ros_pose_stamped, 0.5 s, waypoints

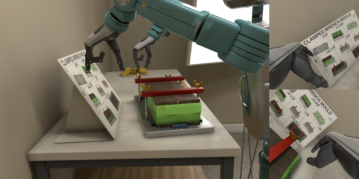R 609 -9 974, 1 0 -100, 89 46 1, 10, tips 15 29 124, 15 65 125, 6 43 74. L 577 446 1039, 6 -34 -94, -99 -14 -2, 62, tips 15 5 124, 15 -99 125, 6 -43 74. Base. Camera 255 1074 1136, 34 -91 -24, -94 -33 -5
right_pose: {position: {x: 0.6093, y: -0.0091, z: 0.9745}, orientation: {x: 0.518, y: 0.855, z: 0.003, w: 0.005}}
right_gripper: {position: 0.0102}
right_thumb: {thumb_x: 0.0155, thumb_y: 0.0290, thumb_z: 0.1241}
right_index: {index_x: 0.0155, index_y: 0.0650, index_z: 0.1254}
right_middle: {middle_x: 0.0060, middle_y: 0.0433, middle_z: 0.0741}
left_pose: {position: {x: 0.5770, y: 0.4462, z: 1.0385}, orientation: {x: 0.744, y: -0.646, z: 0.136, w: 0.108}}
left_gripper: {position: 0.0618}
left_thumb: {thumb_x: 0.0152, thumb_y: 0.0055, thumb_z: 0.1243}
left_index: {index_x: 0.0149, index_y: -0.0992, index_z: 0.1252}
left_middle: {middle_x: 0.0062, middle_y: -0.0435, middle_z: 0.0742}
base: {forward: 0.0000, left: 0.0000, turn_left: 0.000}

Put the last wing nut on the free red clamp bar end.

right_pose: {position: {x: 0.6040, y: -0.1843, z: 0.9391}, orientation: {x: 0.747, y: 0.665, z: 0.002, w: 0.003}}
right_gripper: {position: 0.0104}
right_thumb: {thumb_x: 0.0160, thumb_y: 0.0286, thumb_z: 0.1241}
right_index: {index_x: 0.0150, index_y: 0.0651, index_z: 0.1250}
right_middle: {middle_x: 0.0058, middle_y: 0.0436, middle_z: 0.0738}
left_pose: {position: {x: 0.5771, y: 0.4463, z: 1.0382}, orientation: {x: 0.744, y: -0.645, z: 0.135, w: 0.107}}
left_gripper: {position: 0.0615}
left_thumb: {thumb_x: 0.0152, thumb_y: 0.0053, thumb_z: 0.1246}
left_index: {index_x: 0.0149, index_y: -0.0988, index_z: 0.1251}
left_middle: {middle_x: 0.0062, middle_y: -0.0435, middle_z: 0.0743}
